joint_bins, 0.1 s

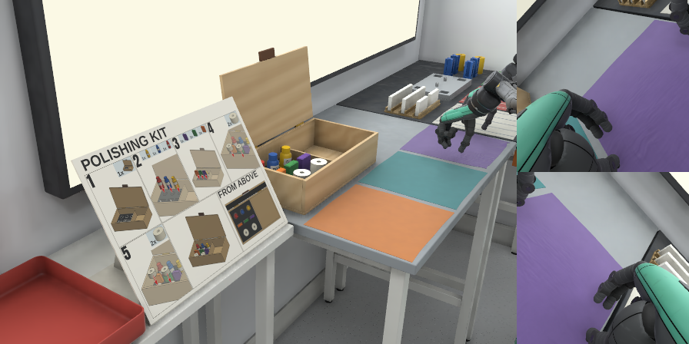R joints 49 45 -58 119 31 -75 50, 484 -97 841, 1 0 -100, 97 23 1, 31, tips 15 24 124, 24 70 125, 7 70 125, -9 40 66, -21 39 60. L joints 77 53 -89 120 39 -62 64, 485 105 840, 1 -1 -100, -97 25 -1, 28, tips 15 -26 124, 23 -69 125, 6 -68 125, -10 -40 66, -21 -39 59. Torso joints 234. Base. Camera 86 1621 1439, 52 -75 -42, -82 -57 0

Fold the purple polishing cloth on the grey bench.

128 126 128 124 128 130 126 100 128 127 128 128 129 128 128 130 128 128 128 128 128 128 128 127 126 128 123 128 130 126 94 128 129 128 128 126 128 128 127 128 128 128 128 128 128 128 128 128 128 128
